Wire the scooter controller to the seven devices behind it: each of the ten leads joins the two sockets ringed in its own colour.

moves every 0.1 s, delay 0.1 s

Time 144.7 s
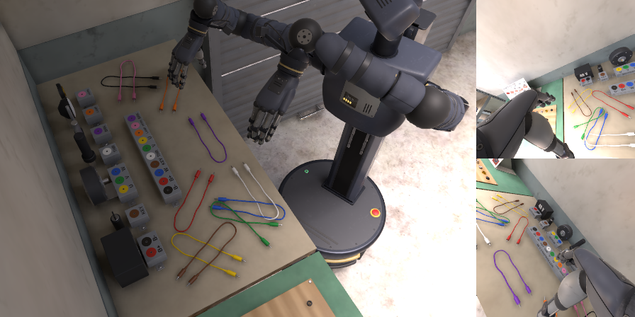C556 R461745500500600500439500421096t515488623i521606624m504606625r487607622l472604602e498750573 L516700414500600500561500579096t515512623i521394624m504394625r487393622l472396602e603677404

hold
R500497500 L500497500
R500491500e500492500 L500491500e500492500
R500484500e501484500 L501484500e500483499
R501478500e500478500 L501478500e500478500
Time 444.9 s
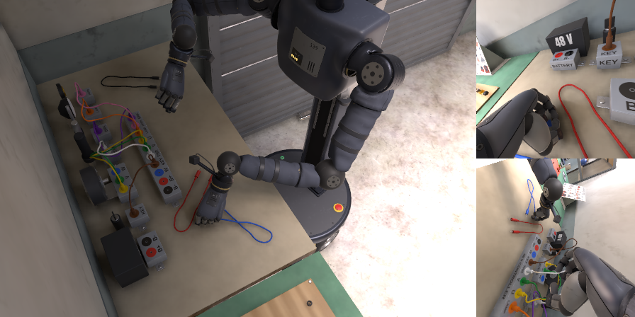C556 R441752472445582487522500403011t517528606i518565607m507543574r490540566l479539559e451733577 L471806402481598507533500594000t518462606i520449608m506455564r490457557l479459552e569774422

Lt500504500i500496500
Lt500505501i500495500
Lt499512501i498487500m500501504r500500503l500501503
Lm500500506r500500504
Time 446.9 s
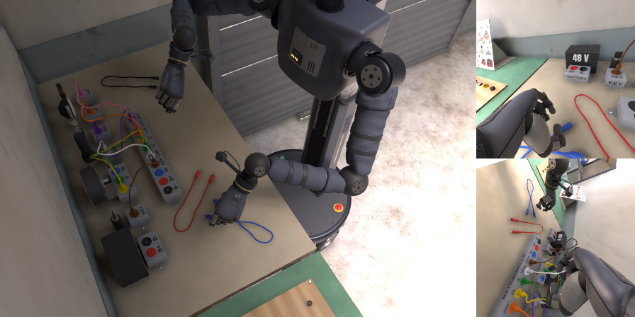C556 R441752472445582487522500403011t517528606i518565607m507543574r490540566l479539559e451733577 L481793398458590514533500594011t517472606i518434608m506457574r490460566l478461560e587776418

hold
hold
hold
L498506502500497500500
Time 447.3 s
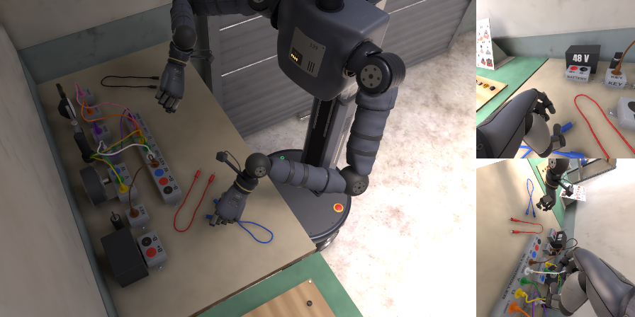C556 R441752472445582487522500403011t517528606i518565607m507543574r490540566l479539559e451733577 L481793398458590514533500594011t517472606i518434608m506457574r490460566l478461560e586776418

L495514504500493500500
L493520505500490500500
L493522505500488500500
L496521504500490500500
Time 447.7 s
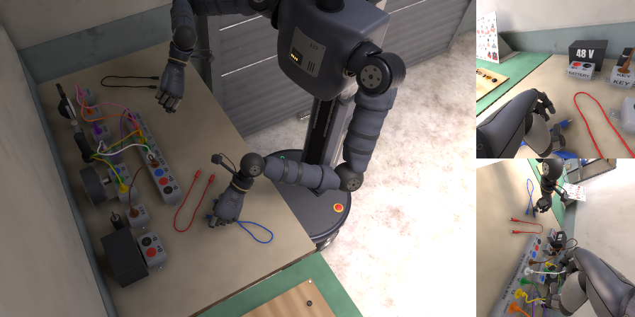C556 R441752472445582487522500403011t517528606i518565607m507543574r490540566l479539559e451733577 L478801400457590509519500598011t517472606i518434608m506457574r490460566l478461560e583779425

L499517502500495500500
L500512500e501501501
L500508500e501500498
hold
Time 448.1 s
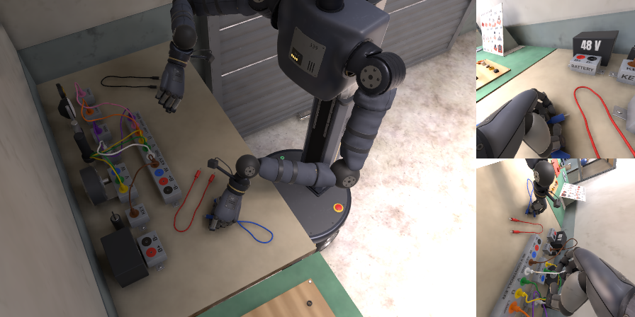C556 R441752472445582487522500403011t517528606i518565607m507543574r490540566l479539559e451734577 L478806401456590507515500599011t517472606i518434607m506457574r490460566l478461560e582780427

L501502500t500500501
hold
hold
hold
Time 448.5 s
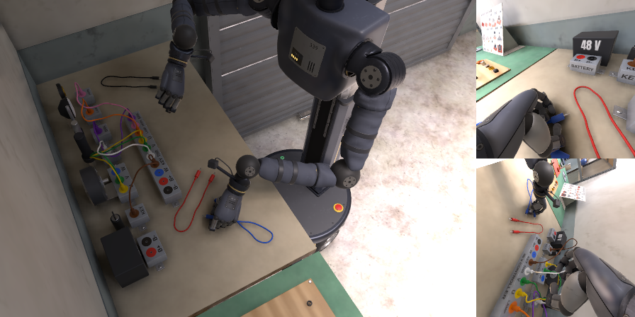C556 R441752472445582487522500403011t517528606i518565607m507543574r490540566l479539559e451734577 L478806401456590507515500599011t518471606i518434607m506457574r490460566l478461560e582780427

Lt500499501i500501501
Lt499496500i500505500
Lt500496500
L500502500t500496500i501505500
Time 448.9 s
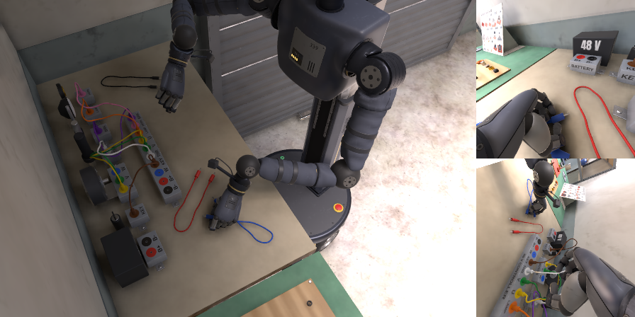C556 R441752473445582487522500403011t517528606i518565607m507543574r490540566l479539559e451734577 L478806401456590507515500599007t518469606i518437608m506457574r490460566l478461560e582780427

Li501505500
L500501499
Lt499498500i500505500
Lt500499499i500503499
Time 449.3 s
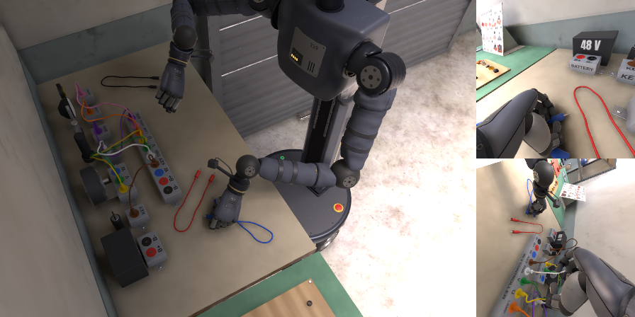C556 R441752472445582487522500403011t517528606i518565607m507543574r490540566l479539559e451734577 L478806401456590507515500599003t518467606i519442608m506457574r490460566l478461560e582780427

Lt500495497i501506497m500500497r500500497l500500498
L501501500t501491496i502509495l501500497
Lm500500497r500500497
Lt500495498i501505498m500500497r500500497l501499497
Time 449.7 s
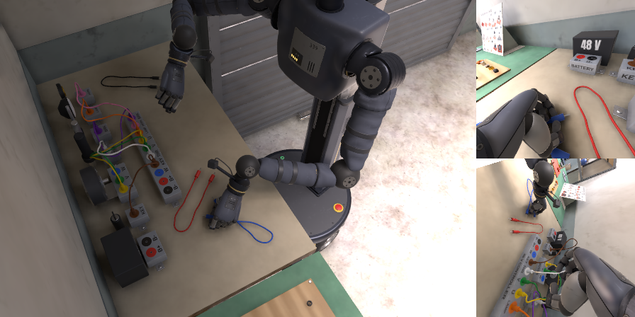C556 R441752472445582487522500403011t517528606i518565607m507543574r490540566l479539559e451734577 L478807401456590507515500599001t518466606i519444607m507457571r490460563l479461557e582780427

Lt500497499i500504499m500500497r500500497
Lm500500497r500500497l500500498
Lm500500497r500500497l500500498
Lt500495498i501505497m500500497l500500498
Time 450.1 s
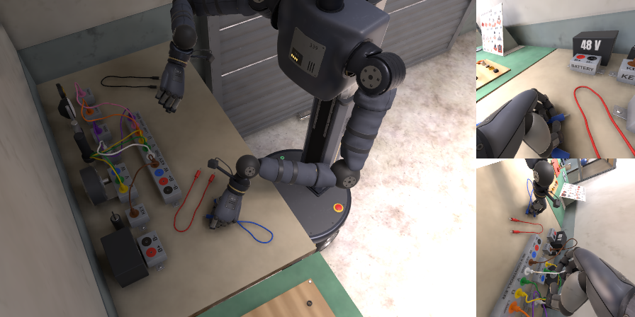C556 R441752472445582487522500403011t517528606i518565607m507543574r490540566l479539559e451734577 L478806401456590507515500599001t518466606i518443608m507457567r490460560l479460554e582780427

Li501506497m500500497r500499498l500499498
Rt500498500i499502500 Lt500493497i501507496m500499498
R501500499t500497500i499503500 L500498500t501489494i502511493r500499499l500499499
R502501498 L500495500t502484491i503515490m500499499r500499499l500499499
R505502497 L500486500t502487494i503512493
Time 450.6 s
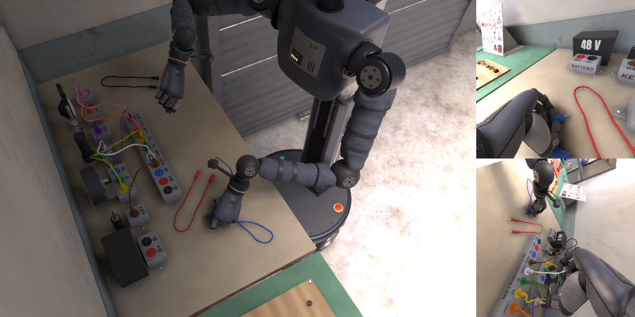C556 R441752472445582487522500403014t517526606i517567607m507543574r490540566l479539559e451734577 L478806401457590507515500599001t517466606i519444608m507456564r490459558l478459552e582780427

R507502497 L500476500t501492496i502508496m500499499r499499499l500499499
R509503496501499499500 L499463500500502500500t500494497i501507497r499499499
R511504494 L499451500499506500500e490489483
R512504493500498499500 L499444499498512500500t501493497r500499499
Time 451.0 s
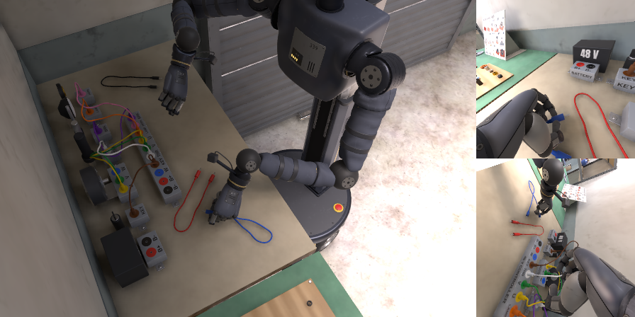C556 R444753470446583487523500403015t517525606i517568607m507543574r490540566l479539559e451736573 L478793401457590508517500598001t517466606i518443608m507455563r490458556l478458551e579777423

R513505493500498499500 L500440498497517500500t501492496i502508495
R513505493 L500438499496519500500t501491496i502509495
R512504493500499499500 L500438499496521500500t501493497i502507496e489475470
R512504493500498499500 L499439499496523501500i501507496e489471469
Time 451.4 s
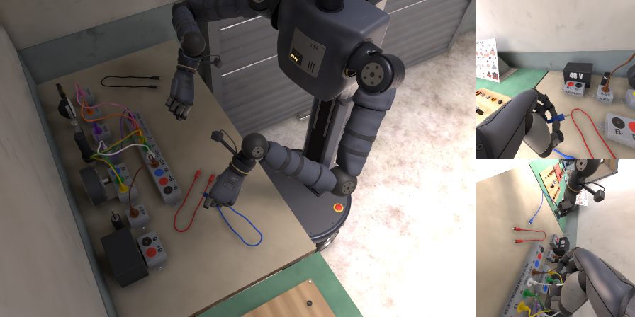C556 R450756467447584486525500403015t517525606i517568607m507543574r490540566l479539559e451739570 L478766401459590514542505591001t518465606i519443608m507455563r490457556l478458551e574768411

R512504493500498499500 L499439499496524502500t501492496i501508495
R512505493501498499500 L499439499497525502500t501493497i501507496
R512504494501498499500 L499438500497527503500i501507496
R512504494500498498500 L499439500496527503500
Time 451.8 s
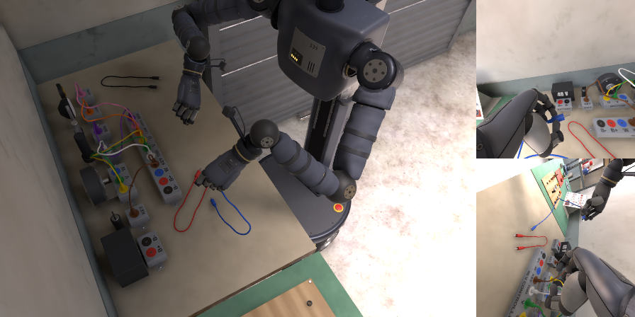C556 R455758464449585485528500404015t517525606i517568607m507543574r490540566l479539559e451742565 L477739400464590523572512568001t518466606i519443608m507455563r490457556l478458551e568754399

R512504494500498498500 L499439500497527504500
R512505493500498499500 L500439501498527504500
R512505493500498499500 L502439503498527505500
R513504494501498499500 L510443510498526505500
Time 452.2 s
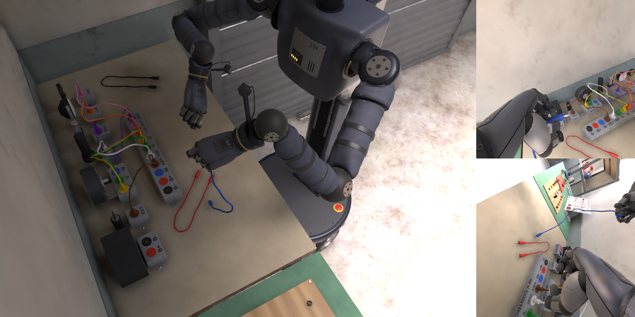C556 R460759462451586484531500405015t517525606i517568607m507543574r490540566l479539559e451744562 L477715401469590531591518537001t518466606i519443608m507455563r490457556l478458551e562740393

R513504494501498499500 L519448517498526505500
R512504494500498499500 L530460526499525505500e502475491
R512504493500498498500 L539474533500524505500t501492496i501508495e518484486
R513504493500498498500 L544488537500523504500t501490495i501510494e520498489
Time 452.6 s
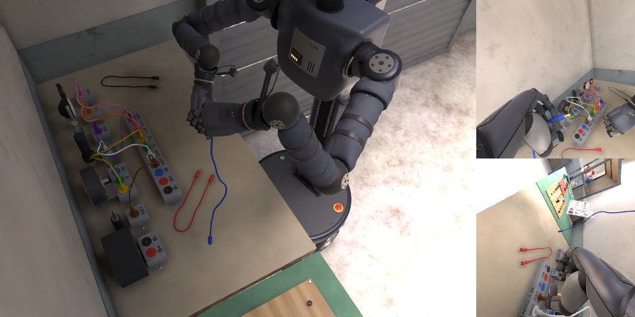C556 R466762458453587483534500406015t517525606i517568607m507543574r490540566l479539559e452747557 L488691411478589540596527494001t518466606i519443608m507455563r490457556l478458551e560724388

R513504493501498499500 L546500538500522504500t501489494i502511493e521506492
R512504493501498499500 L545508539501520503500t502487493i503512492e521515495
R511504493500498499500 L544513539502517502500t502486492i503514491e514521501
R512505494500498499500 L535522532501512501500t502485492e512527505
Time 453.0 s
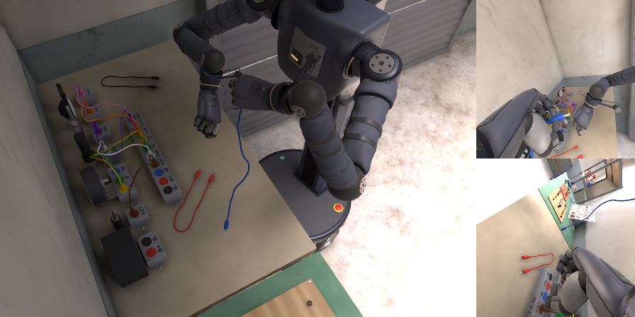C556 R471763455455588483537500407015t517525606i517568607m507543574r490540566l479539559e452749553 L506690425485588545589532467001t518465606i519444607m507455563r490457556l478458551e567727386

R512505494500498499500 L522530522501507500500e515530506
R512504494501498499500 L503532507
R512504493501498499500 L485529492
R511505493500498499500 L475524484t501490495i502510494
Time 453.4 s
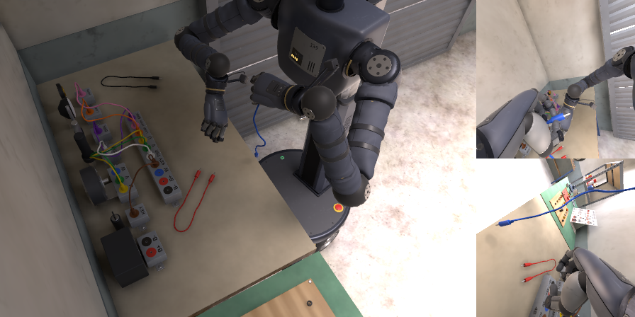C556 R477765453457589482539500408015t517525606i517568607m507543574r490540566l479539559e453751549 L516701435489587547583534457001t518465606i519444607m507455563r490457556l478458551e573739388

R511505493500498499500 L472520482t501494497i501507497m500500499
R512504494500498499500 L471517482t501493497i501508496
R513504494501499499500 L471515481t501491496i500509495
R512504494501499499500 L471514481t501489494i501511493
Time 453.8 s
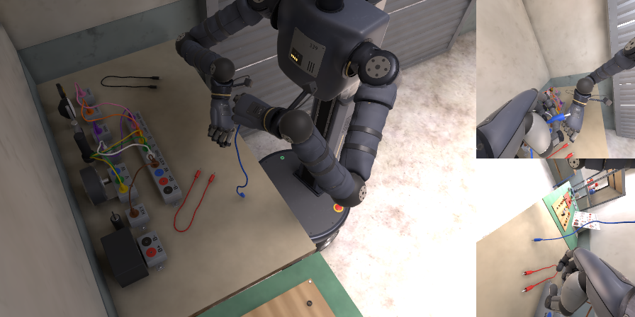C556 R483768449459589481542500409015t517525606i517568607m507543574r490540566l479539559e455754543 L502711426490587548583534457001t518465606i520444608m507455562r490457556l478458551e570743391

R511504494500499499500 L471513481t501487493i501512492m500500501
R509504495500499499500 L473511482t502486492i503514491
R507503496 L477509485t502485492
R506502497500499500500 L484506490
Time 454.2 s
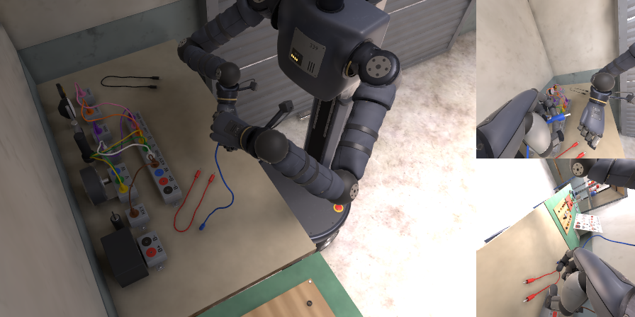C556 R487770447461590481544500410015t517525606i517568607m507543574r490540566l479539559e457756539 L490717418490587548584534457001t518465606i519444607m507455563r490457556l478458551e565742393

R505501498 L490504494t501487494i502512493
L494502496t501492496i502508496m500500499
Lt500494497i500507496
hold
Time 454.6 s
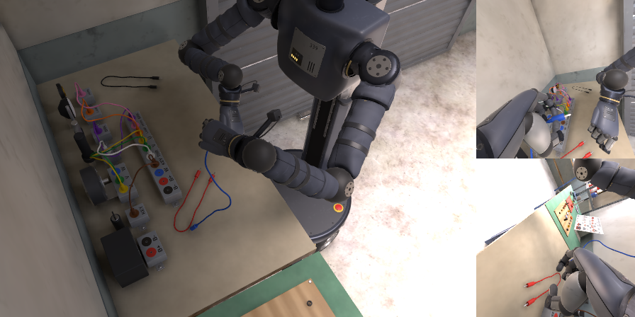C556 R489770446461590481544500410015t517525606i517568607m507543574r490540566l479539559e457756538 L485719415490587548584534457001t518465606i521444608m507455562r490457556l478458551e563741393

Lt501493497
hold
hold
hold
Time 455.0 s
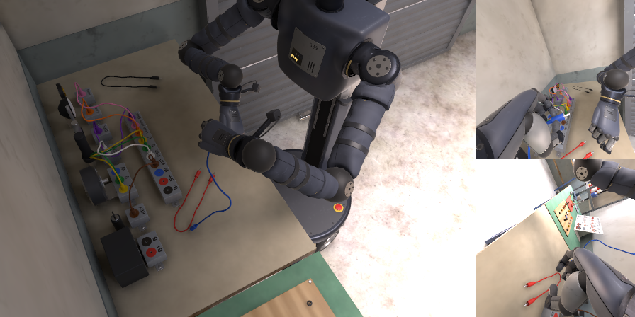C556 R489770446461590481544500410015t517525606i517568607m507543574r490540566l479539559e457756538 L485719415489587548584534457001t518466606i519444608m507455562r490457556l478458551e563741393

hold
hold
L500495500
L500488499
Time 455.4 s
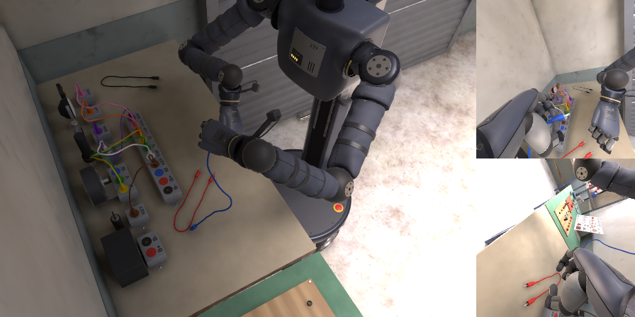C556 R489770446461590481544500410015t517525606i517568607m507543574r490540566l479539559e457756538 L485719415489587548584534457001t518466606i519444608m507455562r490457556l478458551e563741393

L497477497
L493468493
L484461485
L476457477
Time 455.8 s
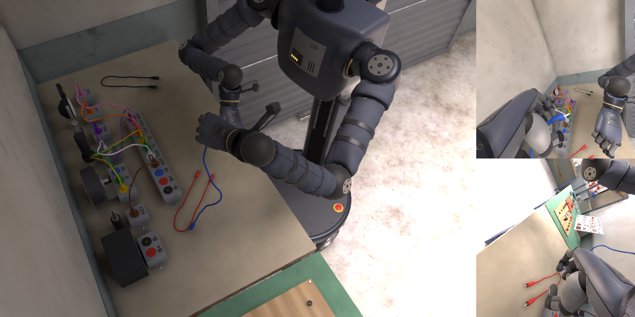C556 R489770446461590481544500410015t517525606i517568607m507543574r490540566l479539559e457756538 L484709413489587548584534457001t518466606i519444608m507455562r490457556l478458551e559734392

L477456475t501492496m500500501
L486460480t501490495i502509495
L512473503499500501500t501489494i502510494
L538488526t501490495i502509495
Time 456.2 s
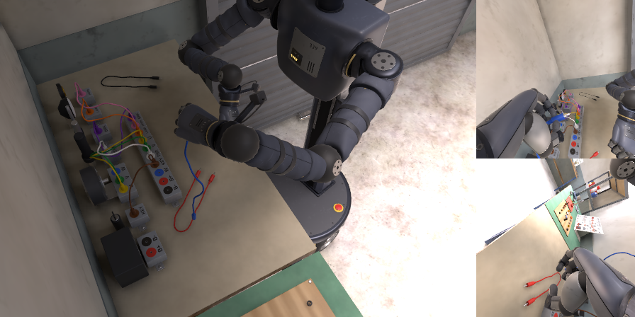C556 R488770446461590481544500410015t517525606i517568607m507543574r490540566l479539559e457756538 L476689404490587548583534457001t518465606i519444608m507455563r490457556l478458551e550712392

L549498535t501489494i502510494
L550503537t502488493i503512493e530526488
L549507539t502486492i503513492e533522488
L548511539t502485491i503514491e530522492
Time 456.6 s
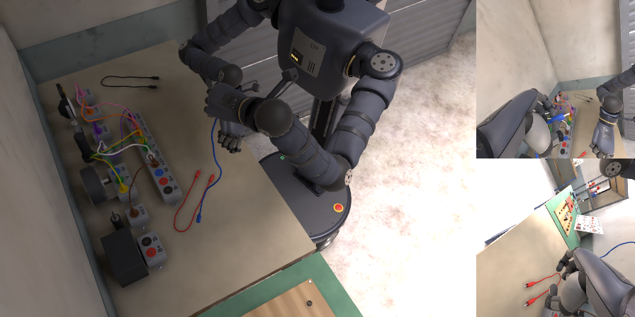C556 R489770446461590481544500410015t517525606i517568607m507543574r490540566l479539559e457756538 L496688419488588547583534457001t518465606i518444608m507455563r490457556l478458551e563724387

L543518536
L534525530
L513530513
L492532496
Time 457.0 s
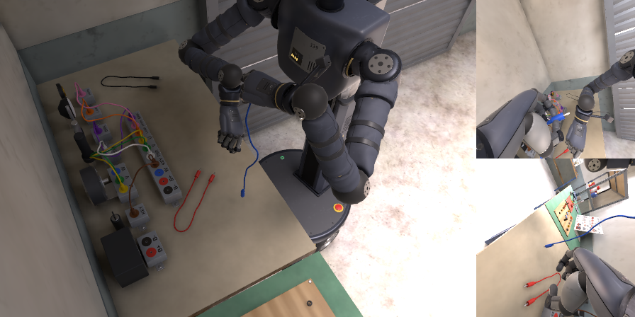C556 R489770446461590481544500410015t517525606i517568607m507543574r490540566l479539559e457756539 L512697433488588547583534456001t518465605i519444608m507455563r490457556l478458551e573735387

L479529486t501487493i502513492
L473523484t500491496i501509495m500500499
L472519483t500494498i500507497
L472516482t501492496i501508496
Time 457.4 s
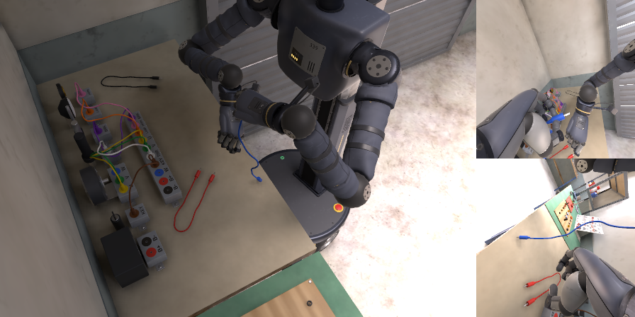C556 R489770446461590481544500410015t517525606i517568607m507543574r490540566l479539559e457756539 L504708428489587548583534456001t518465606i519444608m507455563r490457556l478458551e573740389

L471515481t501490495i502510495
L470513481t501488494i502511493m500500501
R500500500500500499500 L470512481t502487493i503513492
R500500500 L472511482t502485492i503514491
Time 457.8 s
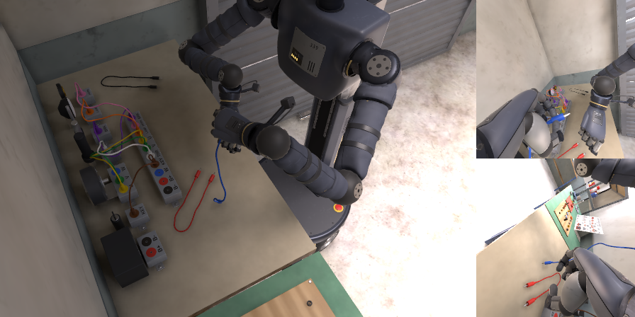C556 R489770446461590481544500410015t517525606i517568607m507543574r490540566l479539559e457756538 L491714420490587548583534456001t518465606i518444608m507455562r490457556l478458551e567740391

L479509487t502485491
L487505491
L494502495t502486493i503513492
Lt501491496i502509495m500500499
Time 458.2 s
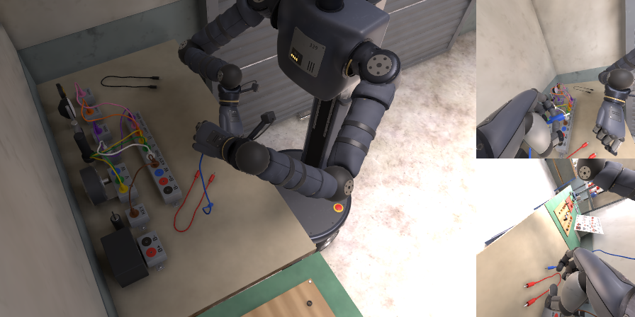C556 R489770446461590481544500410015t517525606i517568607m507543574r490540566l479539559e457756539 L481719413489587548583534456001t518465606i519444608m507455563r490457556l478458551e562738392

Lt500494497i501507496
hold
hold
hold
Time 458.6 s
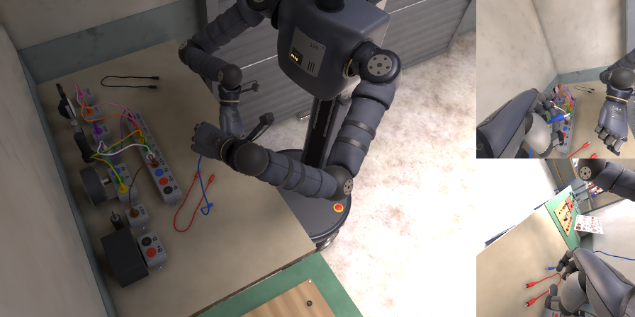C556 R489770446461590481544500410015t517525606i517568607m507543574r490540566l479539559e457756539 L481718413489587547583534456001t518465606i518444608m507455562r490457556l478458551e562738392

R497502492500496500500
R494504482500492501500
R491506472500486501500
R488508465499479500500
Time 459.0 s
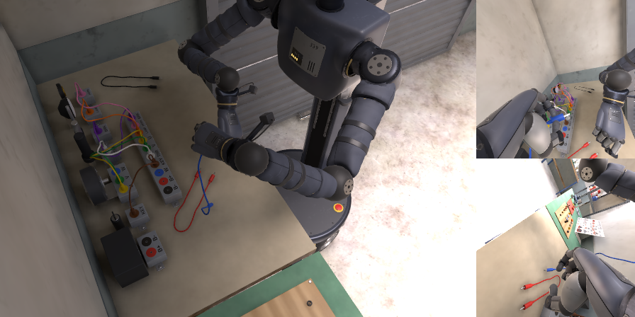C556 R488771442462590479550500413015t517525606i517568607m507543574r490540566l479539559e457755537 L481718413489587547583534456001t518466606i518444608m507455562r490457556l478458551e562738392

R487510461499475500500
R486511461499473501500
R486517462498472501500
R487524463498474500500
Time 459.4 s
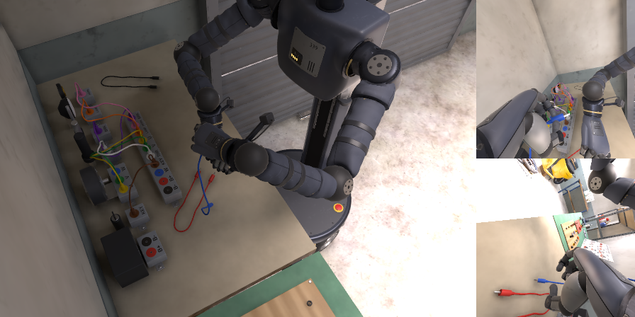C556 R482776423473590465581501441015t517525606i517568607m507543574r490540566l479539559e455749525 L481718413489587547583534456001t518466606i518444608m507455562r490457556l478458551e562738392

R489532471499482500500
R492537480499490500500
R494534487
R496527491
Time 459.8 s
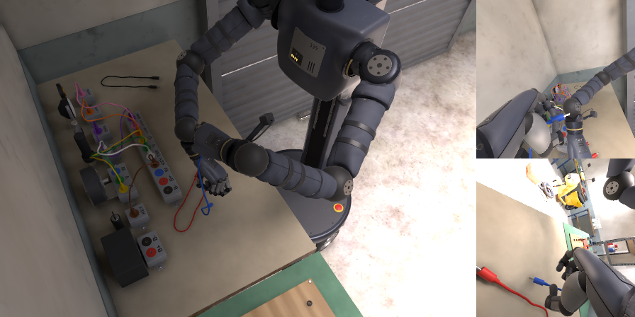C556 R478791411483589458592499461015t517525606i517568607m507543574r490540566l479539559e460751515 L481719412489587547583534456001t518466606i518444608m507455562r490457556l478458551e562738392

R497521493
R497517494
R498511495
R499507497
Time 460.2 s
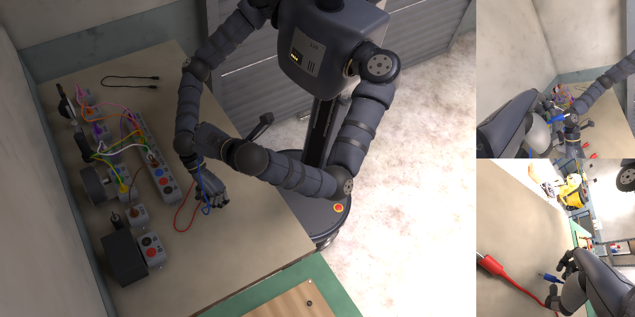C556 R476800408483589458592500461015t517525606i517568607m507543574r490540566l479539559e464753512 L481718413489587547583534456001t518466606i518444608m507455562r490457556l478458551e562738392

R500503499
hold
hold
Rt500505500i500495500
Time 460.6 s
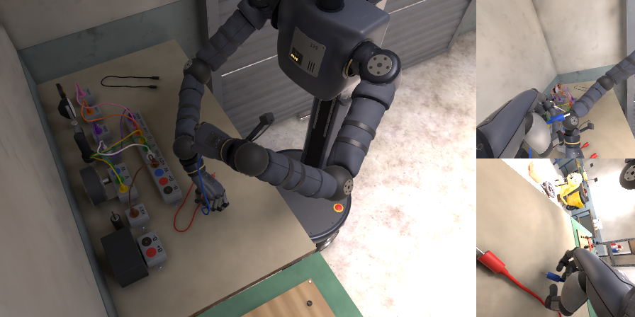C556 R476801407483589458592500461015t517525606i517568607m507543574r490540566l479539559e464754512 L481718413489587547583534456001t518466606i518444608m507455562r490457556l478458551e562738392

hold
hold
Rt500502500i500495500
hold
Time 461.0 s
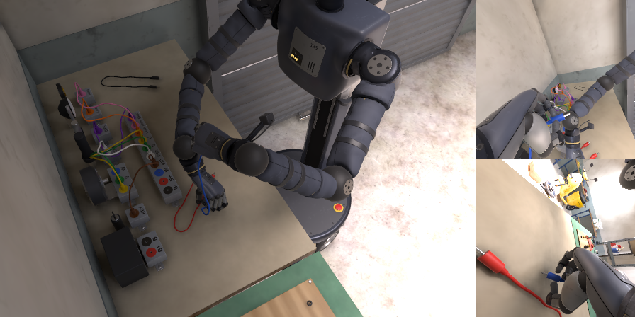C556 R476801407483589458592500461008t517530606i518563608m507543574r490540566l479539559e464754512 L481718413489587547583534456001t518466606i518444608m507455562r490457556l478458551e562738392

Rt500502500i500495500
Rt500503500i500495500
Rt500503500i500495500
Rt500501500i500499500
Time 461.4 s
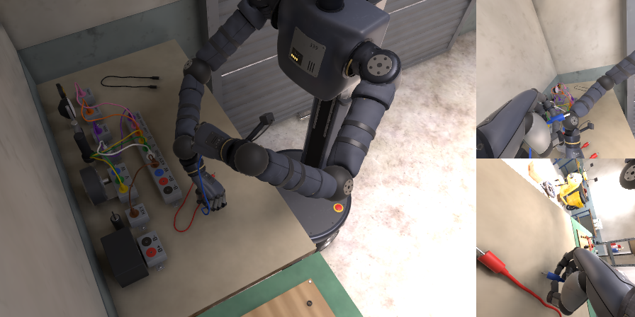C556 R476801407483589458592500461003t517532606i518558608m507543574r490540566l479539559e464754512 L481719413489587547583534456001t518466606i518444608m507455562r490457556l478458551e562738392

Rt501502498i501497498r500500499
Rt501505497i501495496m500500497r500500497l500500497
Rt501507496i502492495
Rm500500497r500500497
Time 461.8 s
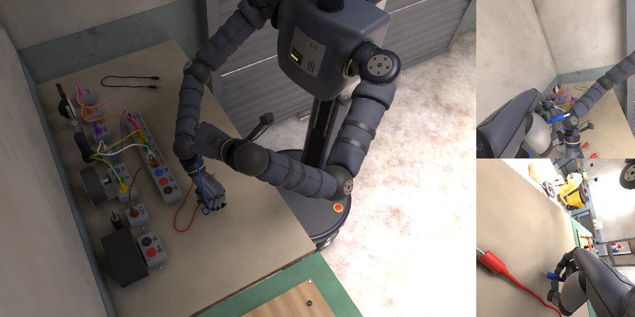C556 R476801407483589458592500461001t518534606i519557607m507543572r490540564l479539558e464754512 L481718413489587547583534456001t518466606i518444608m507455562r490457556l478458551e562738392

Rt500507497i501492496m500500497r500500497l501501498
Rm500500497r500500497l501501498
Rt501507497m500500497r500500497l501501498
Rm500500497r500500497l500500498
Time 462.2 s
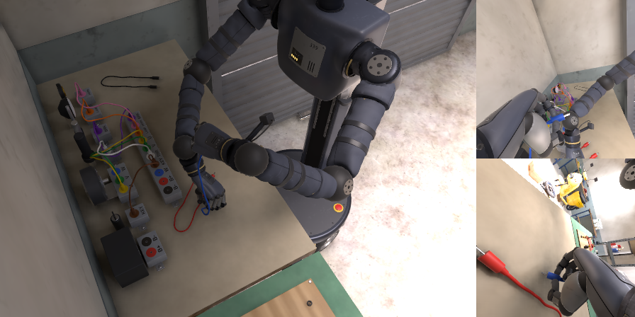C556 R476801407483589458592500461001t517534606i519557607m507543568r490540560l479540555e464754512 L481718413489587547583534456001t518466606i518444608m507455562r490457556l478458551e562738392

hold
R500495501i502491496m500500497r500501497l500500498 L502504500
R499487502 L506512499
R498475503499502501500 L510517498495499501500
R499461505498507502500m500501499r499501499l500501499 L513519498486495503500
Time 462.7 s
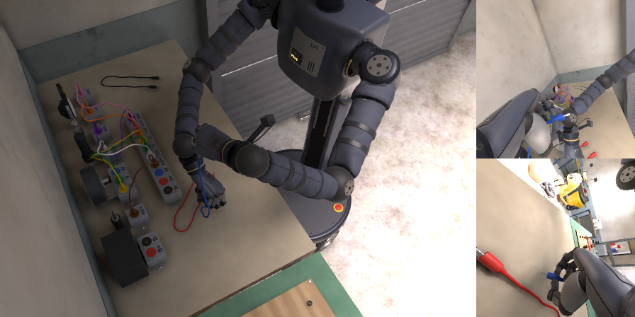C556 R476799407483589458592500461001t518534606i519557608m507543564r491541557l479541552e463753513 L482721413489587547583534456001t518466606i518444608m507455562r490457556l478458551e564739392

R497450510496513502500 L513519499479493504500
R495445515494517503500 L512518501476492504500t501492496m500500501
R492446522494520504500m500501499r500502499 L510516501475492505500t501491495i502509494
R489451530494522505500 L509516500474494505500t501489494i502511493
